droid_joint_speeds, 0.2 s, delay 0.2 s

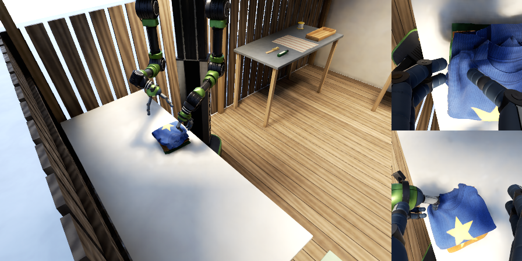R joints 0 -6 115 61 -94 60, 499 -69 277, 54 42 -73, 49 -86 -13, 126, tips 0 -75 146, 12 74 147, -12 74 147. L joints -14 -4 94 29 -59 142, 460 62 99, -6 -9 -99, 69 -72 2, 27, tips 0 23 145, 12 -21 146, -12 -21 146. Torso joints 812. Base. Camera 1595 446 1134, -72 -20 -66, -22 97 -5

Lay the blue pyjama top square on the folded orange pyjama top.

[0.00, 0.00, 0.00, 0.00, 0.00, 0.00, 0.00, 0.000, 0.000, 0.000, 0.000, 0.000, 0.000, 0.000, 0.000, 0.000, 0.06, 0.01, 0.27, -0.04, -0.27, 0.09, 0.79, 0.000, 0.000, 0.000, 0.000, 0.000, 0.000, 0.000, 0.000, 0.000, 0.000, 0.000, 0.000, 0.00]
